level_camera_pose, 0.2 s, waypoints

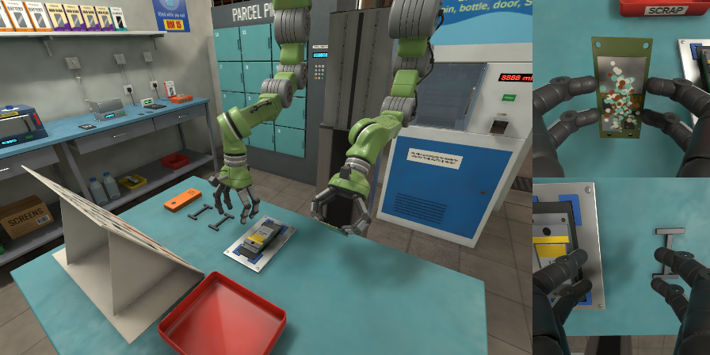R -109 431 582, -8 99 -12, -81 1 58, 67, tips 18 -42 146, 18 42 146, -18 41 146, -18 -42 146. L 140 402 459, -43 70 -56, -79 0 61, 43, tips 18 29 131, 18 -29 131, -18 -29 131, -18 29 131. Base. Camera 1357, -2 48 88, 100 5 0
R473608395492599488419501558067t500500500i500500500m500500500r500500500 L535601365457570444421500561043t500500500i500500500m500500500r500500500 B500500500

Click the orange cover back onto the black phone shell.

R461607404487598483419499558068 L535601365457570444421500561028t500494498i500508498m500508498r500493498
